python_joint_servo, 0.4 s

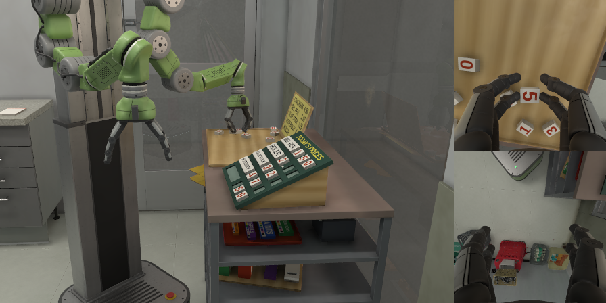R joints 4 -15 75 53 120 148 63, 494 -229 210, 0 0 -100, 61 80 0, 126, tips 18 -74 147, 18 74 147, -18 74 147, -18 -74 147. L joints 85 -19 45 73 143 130 108, 153 527 60, 16 -11 -98, -53 -85 1, 30, tips 18 23 147, 18 -23 147, -18 -24 147, -18 24 147. Torso joints 847. Base. Camera 1356 -819 565, -65 69 -32, 73 69 1
right.servo_j([0.077, -0.267, 1.309, 0.925, 2.089, 2.585, 1.092])
right.gripper.move(0.126)
right.move_thumb(0.018, -0.074, 0.147)
right.move_index(0.018, 0.074, 0.147)
right.move_middle(-0.018, 0.074, 0.147)
right.move_ring(-0.018, -0.074, 0.147)
left.servo_j([1.480, -0.336, 0.778, 1.275, 2.492, 2.269, 1.882])
left.gripper.move(0.030)
left.move_thumb(0.018, 0.023, 0.147)
left.move_index(0.018, -0.023, 0.147)
left.move_middle(-0.018, -0.024, 0.147)
left.move_ring(-0.018, 0.024, 0.147)
torso.move(0.847)
base.move(0.000, 0.000, 0.000)

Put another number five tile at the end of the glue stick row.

left.servo_j([1.121, -0.415, 0.903, 1.268, 2.247, 2.404, 1.760])
left.move_thumb(0.018, 0.023, 0.146)
left.move_middle(-0.018, -0.019, 0.146)
left.move_ring(-0.018, 0.020, 0.146)
